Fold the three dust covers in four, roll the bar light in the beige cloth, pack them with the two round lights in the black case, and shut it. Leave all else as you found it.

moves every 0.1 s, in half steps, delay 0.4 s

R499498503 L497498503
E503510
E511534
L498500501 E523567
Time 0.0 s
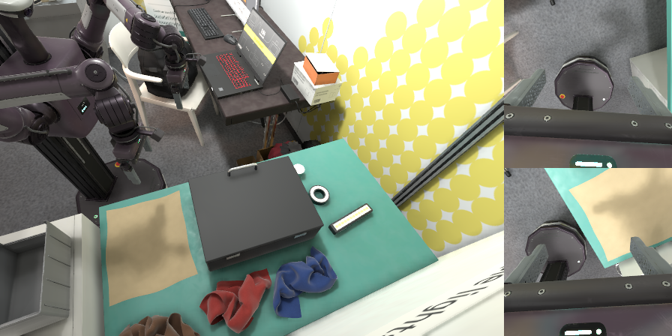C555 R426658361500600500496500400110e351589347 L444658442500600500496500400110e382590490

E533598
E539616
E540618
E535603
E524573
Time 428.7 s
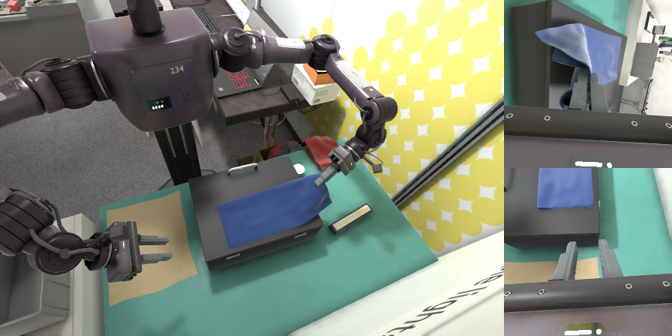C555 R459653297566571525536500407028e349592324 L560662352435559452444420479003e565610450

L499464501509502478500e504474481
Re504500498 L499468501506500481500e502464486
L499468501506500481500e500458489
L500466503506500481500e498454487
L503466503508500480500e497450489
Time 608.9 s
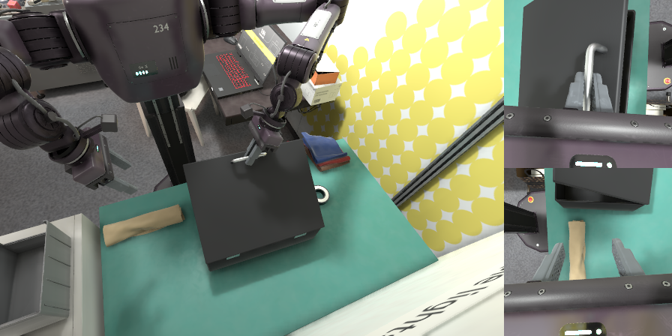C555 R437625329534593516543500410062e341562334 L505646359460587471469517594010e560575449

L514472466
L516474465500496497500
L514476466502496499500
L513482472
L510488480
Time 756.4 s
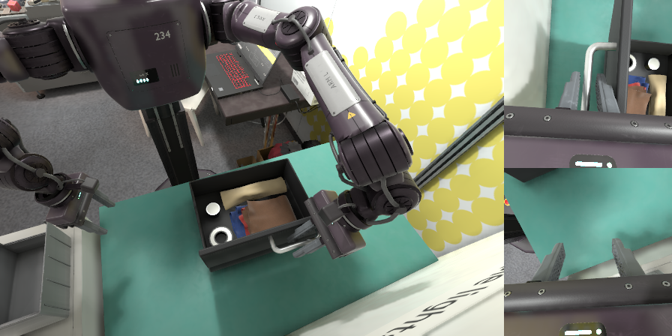C555 R418651315528596502506500400062e329579337 L528626291446583483467498594020e529563376

hold
hold
hold
hold
hold
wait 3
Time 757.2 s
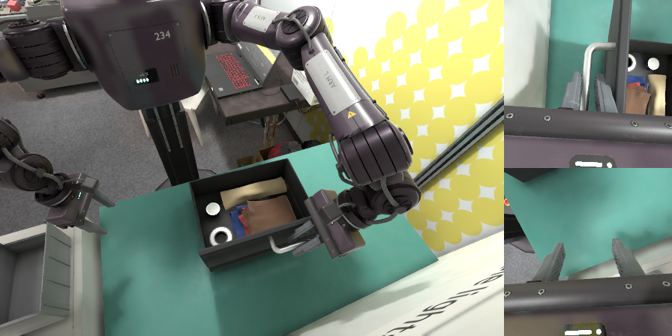C555 R418651315528596502506500400062e329579337 L528626291446583483467498594010e529563376

hold
L499498508499496498500
L498496514
L494496522496496498500
L494492528495496497500
L490490533495496497500
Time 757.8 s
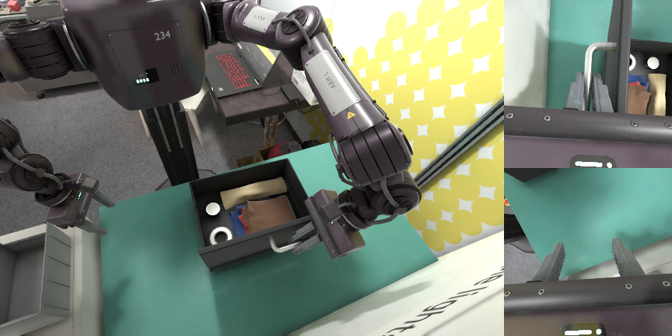C555 R418651315528596502506500400062e329579337 L528626291446583484468498595010e529563376

L490490536493496498500
L488492540493498498500
L486492544495496497500
L486492547
L484494548499498498500
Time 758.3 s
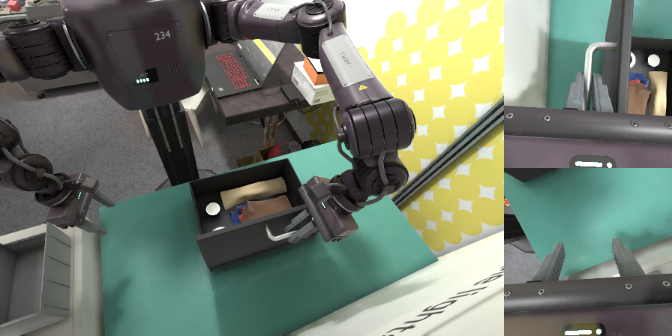C555 R418651315528596502506500400062e329579337 L526624297450584480468504595010e539562385

L484496548
L484498548497496500500
L484500548499496498500
L484502548e517506538
L484504548500496500500e515504539
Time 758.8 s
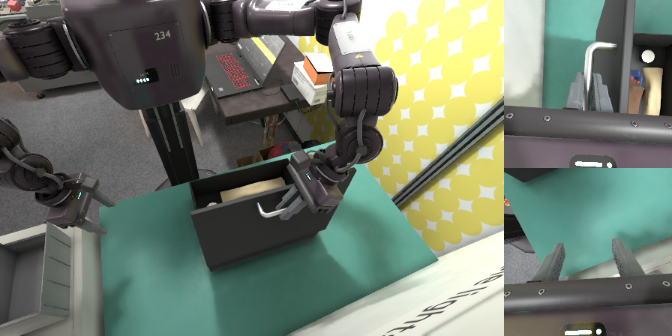C555 R418651315528596502506500400062e329579337 L522622309454586476469509594010e551563401

L483508546499496498500
L484508545
L484510545500498500500
L484512545499498498500
L483514546497496500500
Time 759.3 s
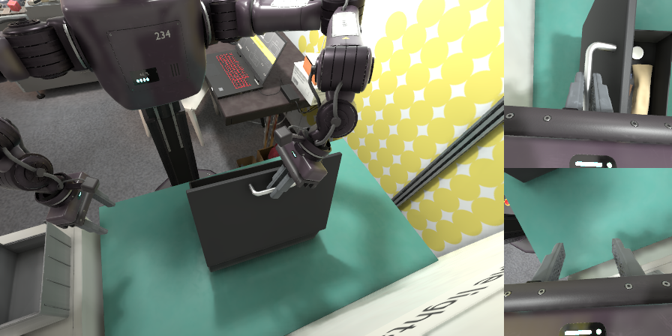C555 R418651315528596502506500400062e329579337 L518623322457587475468511594010e557565413

L483516544
L485518542498498501500
L484518541498498501500
L484520541498496501500
L484522541498498501500
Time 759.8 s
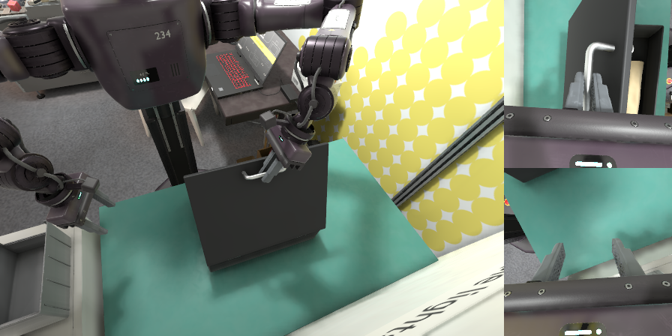C555 R418651315528596502506500400062e329579337 L513628335460588474468514594010e561569426

L484524541497498502500
L484524538
L484526538498498501500
L484528535
L484528535
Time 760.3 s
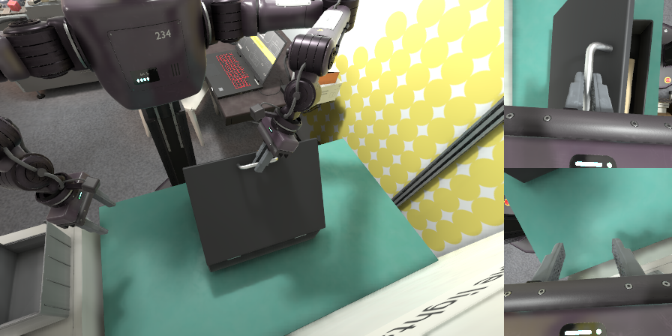C555 R418651315528596502506500400062e329579337 L510633345461588472469516594010e562573434

L485530532500498503500
L485532532
L485534532
L485534529
L485536527
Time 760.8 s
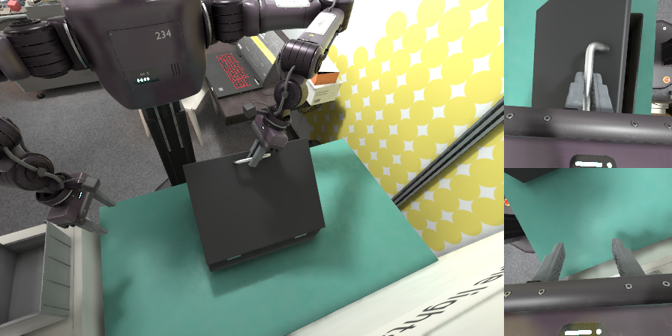C555 R418651315528596502506500400062e329579337 L507642355461588471469517593010e562577443

L485538527
L486538524
L487540523
L488540520
L489538519
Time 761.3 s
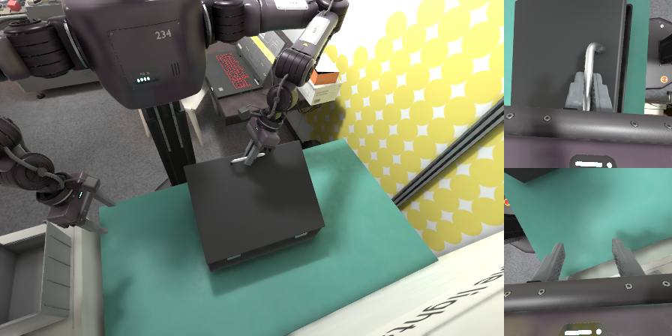C555 R418651316528596502506500400062e329578337 L504652364462588471469518593010e561581450

L490534513
L491532512
L490528510
L492524509
L492516506500498503500
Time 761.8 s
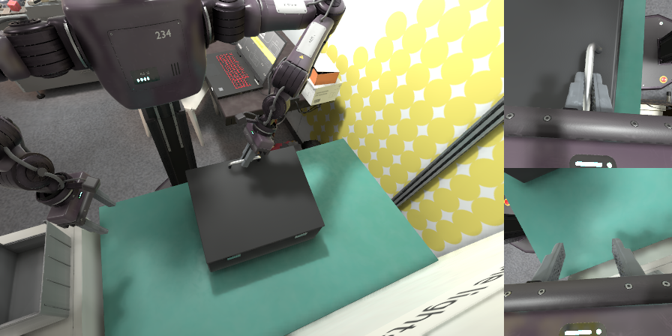C555 R418651315528596502506500400062e329578337 L502664370461587471469517593010e560584455

L492512503
hold
hold
L494498499
hold
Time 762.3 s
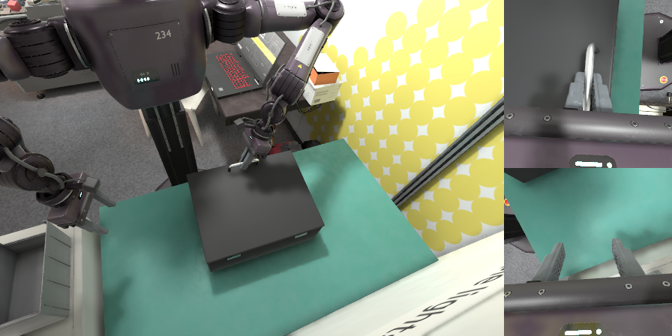C555 R418651315528596502506500400062e329579337 L501670372461587470468518593010e560585455

hold
L496502501
L496504501
L497508502
L495512504501500504500
L495514504
L497514502
L497514502
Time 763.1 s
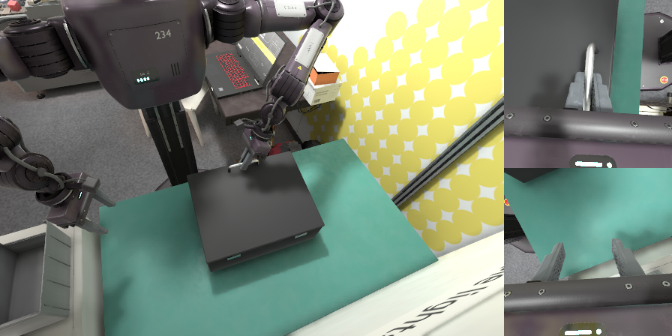C555 R418651315528596502506500400062e329579337 L501671372461587470468518593010e560585455

L497512502
L497510502
L497508502
hold
hold
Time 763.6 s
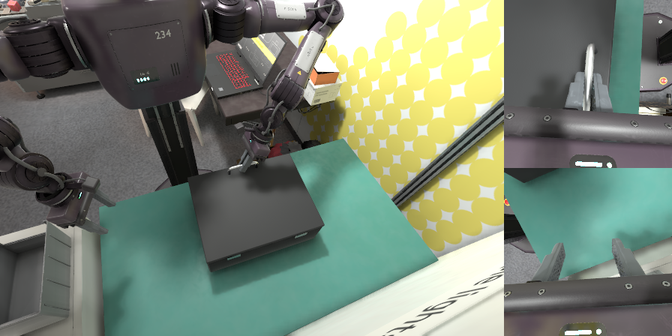C555 R418651315528596502506500400062e329578337 L501675373460587471468517593010e560586455

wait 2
L498500501
L498502501
L498502501
L500502500
L501504502500500500500
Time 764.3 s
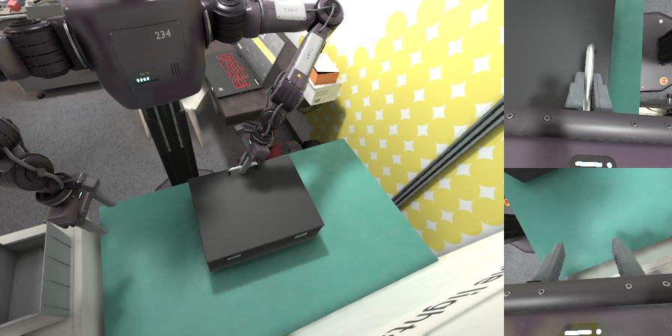C555 R418651315528596502506500400062e329579337 L500677373460587471468517593010e560587455

L501504502
L501504502
L501504502
L501504502
L501508502
